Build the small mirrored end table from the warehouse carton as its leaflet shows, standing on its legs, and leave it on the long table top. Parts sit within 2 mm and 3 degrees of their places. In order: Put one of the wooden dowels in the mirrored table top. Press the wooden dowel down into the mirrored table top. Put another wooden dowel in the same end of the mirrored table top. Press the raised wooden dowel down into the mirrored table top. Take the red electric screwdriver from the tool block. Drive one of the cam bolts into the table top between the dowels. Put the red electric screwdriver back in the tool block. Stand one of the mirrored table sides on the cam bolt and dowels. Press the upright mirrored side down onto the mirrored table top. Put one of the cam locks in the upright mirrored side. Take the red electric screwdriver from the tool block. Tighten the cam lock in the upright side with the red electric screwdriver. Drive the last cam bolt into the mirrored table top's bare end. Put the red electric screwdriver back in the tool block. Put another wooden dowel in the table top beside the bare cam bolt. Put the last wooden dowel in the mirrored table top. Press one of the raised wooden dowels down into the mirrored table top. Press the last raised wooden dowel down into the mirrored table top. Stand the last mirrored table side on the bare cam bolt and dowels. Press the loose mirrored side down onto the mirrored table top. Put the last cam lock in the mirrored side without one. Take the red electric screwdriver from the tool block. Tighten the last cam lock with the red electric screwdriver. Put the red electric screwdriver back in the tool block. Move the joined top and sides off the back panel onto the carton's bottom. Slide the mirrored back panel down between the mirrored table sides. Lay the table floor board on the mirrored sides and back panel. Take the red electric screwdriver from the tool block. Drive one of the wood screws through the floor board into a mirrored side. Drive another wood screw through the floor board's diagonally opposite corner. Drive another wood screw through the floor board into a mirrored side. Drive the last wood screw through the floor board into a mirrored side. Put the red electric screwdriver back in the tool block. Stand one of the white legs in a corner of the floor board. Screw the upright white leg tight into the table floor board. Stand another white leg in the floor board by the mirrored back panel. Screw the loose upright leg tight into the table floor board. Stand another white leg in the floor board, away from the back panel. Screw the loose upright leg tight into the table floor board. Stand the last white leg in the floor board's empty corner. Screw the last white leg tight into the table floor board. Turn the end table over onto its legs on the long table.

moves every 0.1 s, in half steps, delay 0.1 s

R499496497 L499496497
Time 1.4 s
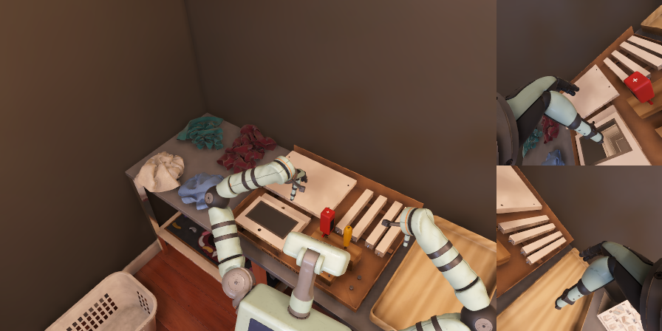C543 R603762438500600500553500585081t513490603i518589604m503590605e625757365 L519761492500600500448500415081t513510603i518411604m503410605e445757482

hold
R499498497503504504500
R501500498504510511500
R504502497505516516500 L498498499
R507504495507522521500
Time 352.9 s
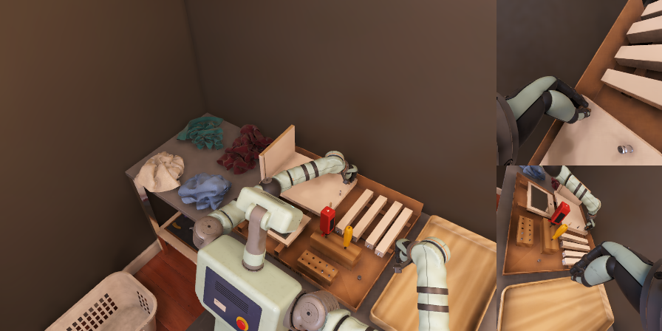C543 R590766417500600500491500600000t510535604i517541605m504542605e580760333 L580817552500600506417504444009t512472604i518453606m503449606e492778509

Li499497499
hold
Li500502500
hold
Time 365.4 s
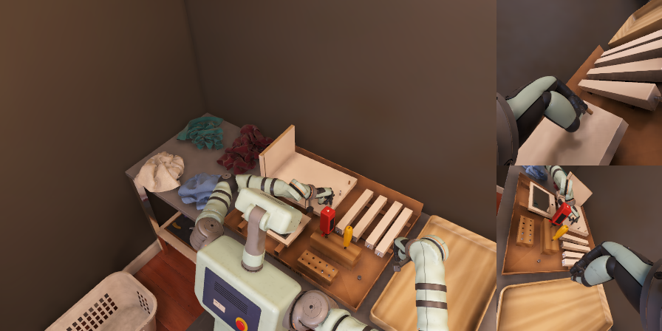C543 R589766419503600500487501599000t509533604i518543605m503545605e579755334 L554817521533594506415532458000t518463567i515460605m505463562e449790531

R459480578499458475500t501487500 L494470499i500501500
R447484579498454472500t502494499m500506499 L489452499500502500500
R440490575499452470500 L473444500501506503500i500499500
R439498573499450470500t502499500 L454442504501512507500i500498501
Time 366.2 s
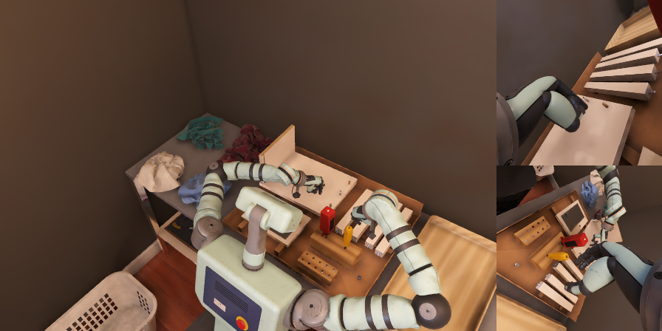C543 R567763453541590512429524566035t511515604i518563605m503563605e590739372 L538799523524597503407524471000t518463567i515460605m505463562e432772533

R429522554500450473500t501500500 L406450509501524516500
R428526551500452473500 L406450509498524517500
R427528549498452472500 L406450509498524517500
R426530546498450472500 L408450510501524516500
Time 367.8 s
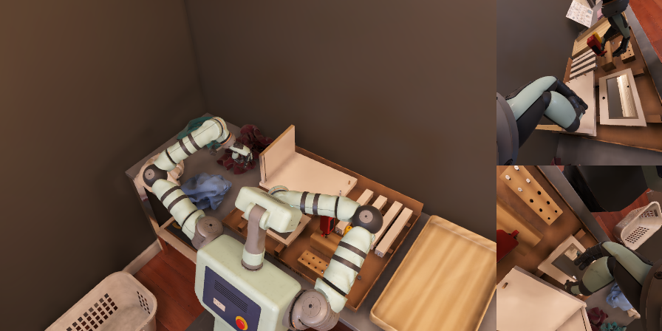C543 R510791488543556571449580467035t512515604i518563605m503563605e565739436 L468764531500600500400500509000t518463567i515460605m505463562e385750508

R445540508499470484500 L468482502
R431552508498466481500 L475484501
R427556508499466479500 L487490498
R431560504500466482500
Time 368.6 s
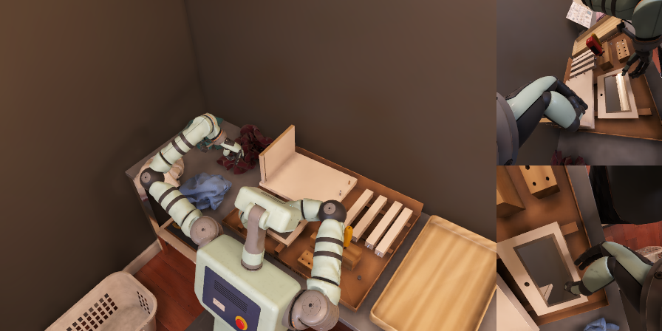C543 R485813493524550583486587452035t512515604i518563605m503563605e543753453 L461760531500600500400500509000t518463567i515460605m505463562e383752506

R502532505
R502518501
R500506500
R501500498
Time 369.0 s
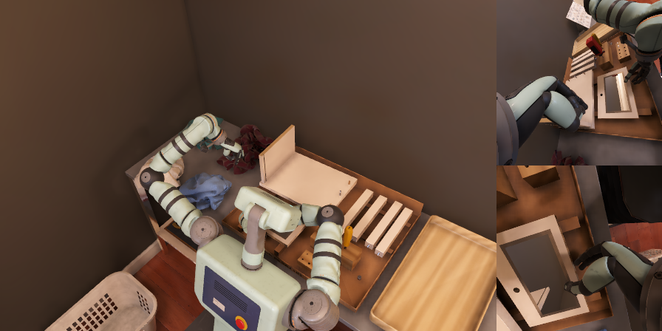C543 R485821495523550583487587452035t512515604i518563605m503563605e542760455 L461760531500600500400500509000t518463567i515460605m505463562e383752506

hold
hold
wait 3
R502498496 L500496496
R504498496 L503496495
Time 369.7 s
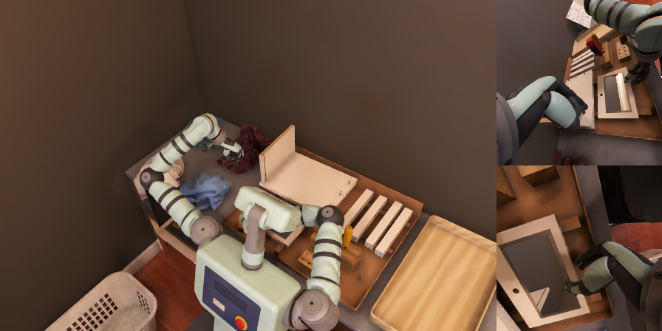C543 R485821495523550583487587452035t512515604i518563605m503563605e543760455 L461760531500600500400500509000t518463567i515460605m505463562e383752506

hold
hold
hold
Lt500500501i500499500
Lt499500511i499489503m500500507
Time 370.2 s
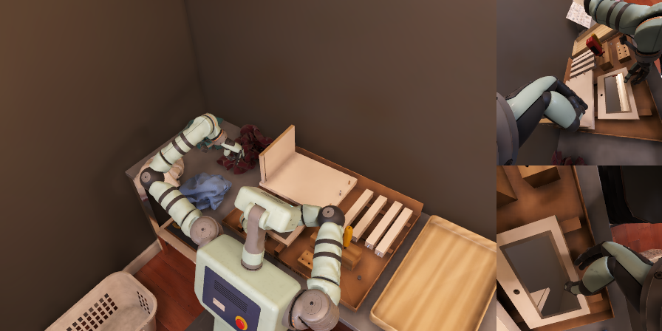C543 R485822495523550583487587452035t512515604i518563605m503563605e543760455 L461760531500600500400500509000t518463568i515460605m505463562e383752506

Lt497512529i499471503m499495523
Lt496535535i502459500m498472538
Lt496545525i504463497m498452535
Lm500459520
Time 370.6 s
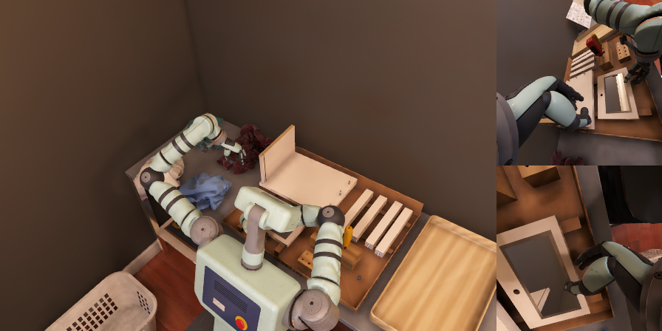C543 R485822495523550583487587452035t512515604i518563605m503563605e543760455 L461760531500600500400500509045t514490604i516424608m503441601e383752506

Lt499519499m501473504
Lt500508498m501487499
Lm500492499
hold
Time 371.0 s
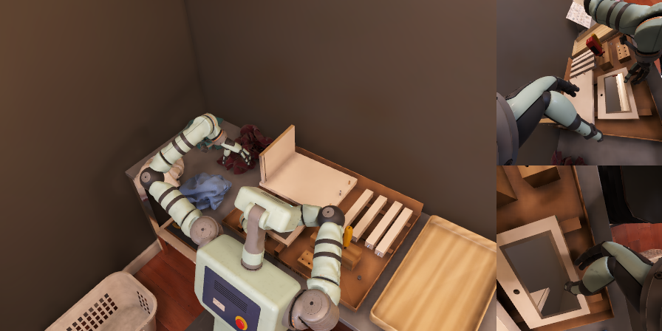C543 R485822495523550583487587452035t512515604i518563605m503563605e543760455 L461760531500600500400500509081t513509604i518412604m504413605e383752506

hold
R501502498
R500512500
R501522503
R502526505
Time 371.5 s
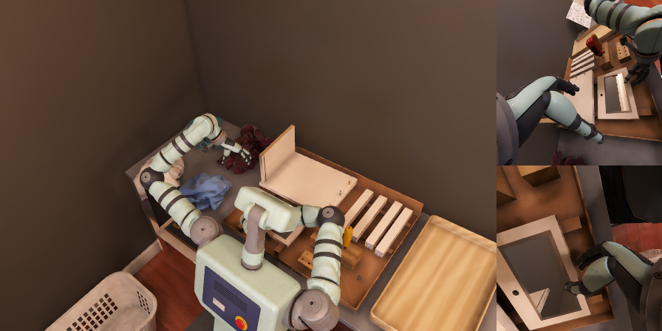C543 R485823495523550583487587452035t512515604i518563605m503563605e543761455 L461760531500600500400500509081t513511603i518411604m504410605e383752506

R502526505
R501522503502498501500
R502512505
R505504513
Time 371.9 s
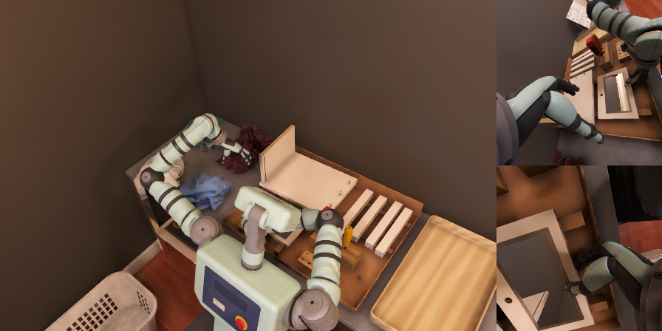C543 R486829497523550584487587452035t512515604i518563605m503563605e543766455 L461760531500600500400500509081t513511603i518411604m504410605e383752506

R508498520
R507496521
R505496521
R505496516500500500500
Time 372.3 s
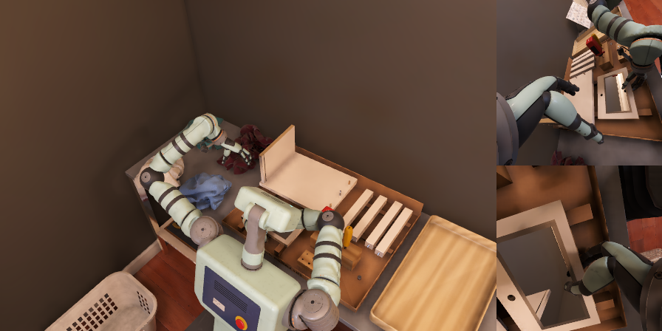C543 R487830501522550584487587452035t512515604i518563605m503563605e543768456 L461760531500600500400500509081t513511603i518411604m504410605e383752506

R505496509
hold
hold
Ri501500500
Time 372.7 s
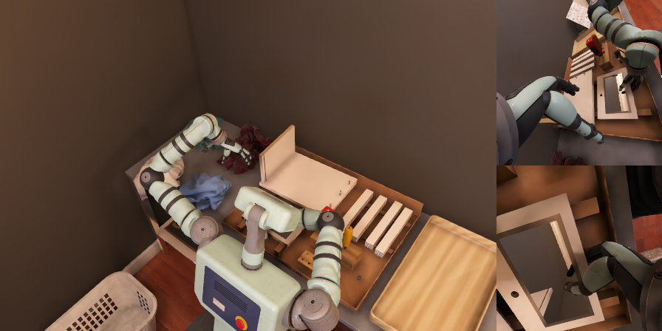C543 R488830504522550584487587452036t512515604i518564605m503563605e543769456 L461760531500600500400500509081t513511603i518411604m504410605e383752506

Rt501505500i501500500m500495500
Ri500500501
Ri499500500m500495500
Rt500504500m500501500
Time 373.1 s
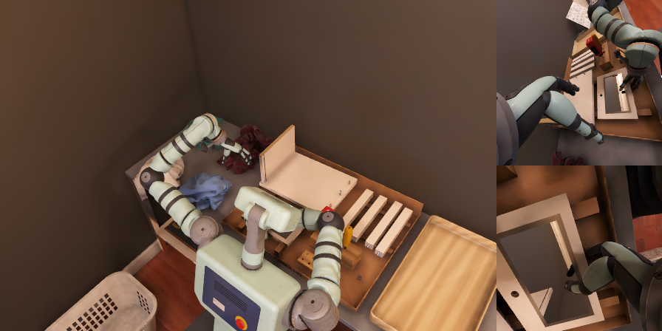C543 R488830504522550584487587452031t513519604i518565606m503560605e543769456 L461760531500600500400500509081t513511603i518411604m504410605e383752506

Rm500501500
Rt500503500
R499498497t500503500
Rt500503500
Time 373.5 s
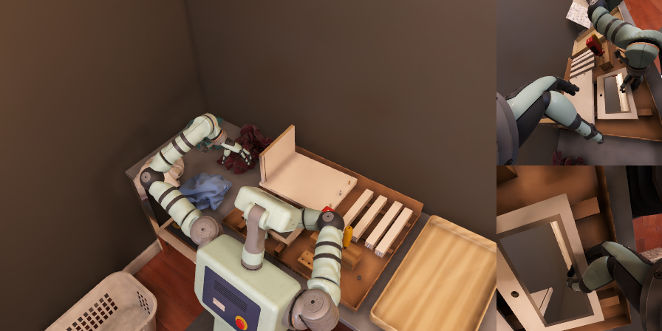C543 R488830504522550584487587452028t513522604i517565605m503561605e543769456 L461760531500600500400500509081t513511603i518411604m504410605e383752506

Rt500503500
Rt500503500
Rt500503500
hold
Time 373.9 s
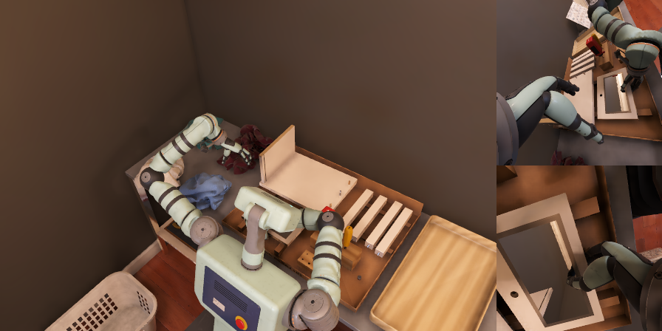C543 R488830504522550584487587452025t513525604i517565605m503560605e543769456 L461760531500600500400500509081t513511603i518411604m504410605e383752506

Rt500503500
Rt500503500
hold
Rt499503500
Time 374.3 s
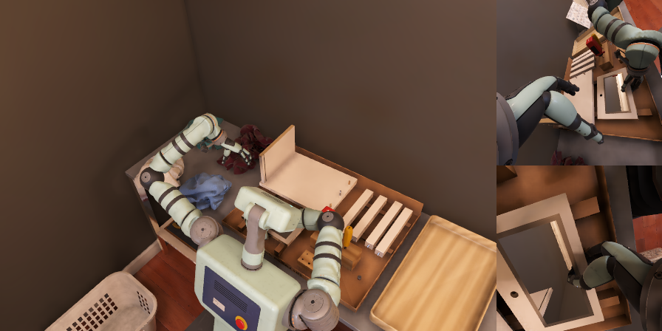C543 R488830504522550584487587452022t513528604i517565605m503560605e543769456 L461760531500600500400500509081t513511603i518411604m504410605e383752506

Rt500504498i500496499m500498499
Rt501514494i500489498m500494498
Rt503522489i500484496m500491497
Rt503522489i500486497m500491497
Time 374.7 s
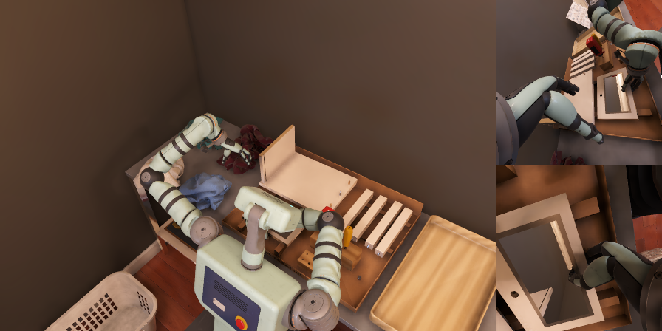C543 R488830504522549584487587452015t513532603i517560604m503558605e543769456 L461760531500600500400500509081t513511603i518411604m504410605e383752506

hold
Rt502521490
hold
hold
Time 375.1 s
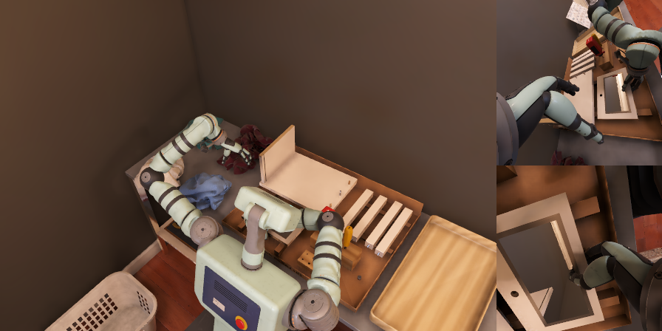C543 R488830504523549584487587453014t513532603i517559604m503558605e543769456 L461760531500600500400500509081t513511603i518411604m504410605e383752506

hold
hold
hold
R501492498
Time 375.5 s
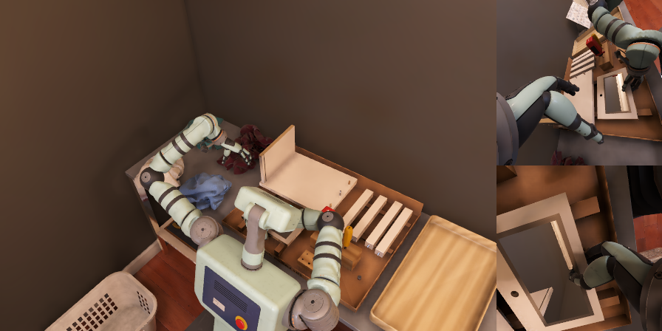C543 R488830504523549584487587453014t513532603i517559604m503558605e543769456 L461760531500600500400500509081t513511603i518411604m504410605e383752506

R501488498
R501476498
R503464499
R502454501
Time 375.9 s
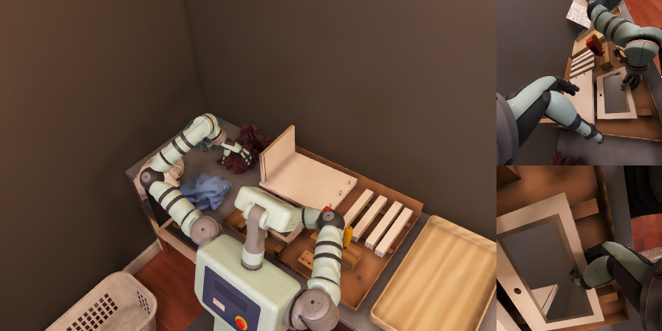C543 R488827504523549584487587453013t513533603i517559604m503558605e543767455 L461760531500600500400500509081t513511603i518411604m504410605e383752506

R502448501t502519491i500488497m501490497
R504444502
R504444500496500503500
R504448502489500508500
